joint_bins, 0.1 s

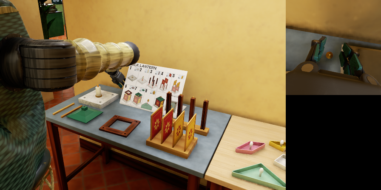R joints 81 13 67 48 56 54 86, 1090 -155 79, 57 -30 -77, -46 -89 0, 51. Torso joints 772. Base. Camera -474 -565 718, 90 16 -41, 17 -98 0

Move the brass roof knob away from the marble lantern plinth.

126 127 128 126 127 127 129 117 128 128 128 128
